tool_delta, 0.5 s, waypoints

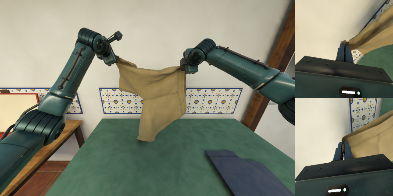R 207 57 604, -1 39 92, 8 92 -39, 7. L -176 1 588, 6 26 96, 38 89 -26, 3. Base. Head 0 22. Camera 1419, 0 38 93, 100 0 0

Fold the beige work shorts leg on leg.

R504477486505501487494 L487525506500500487497 B500500500 E500501
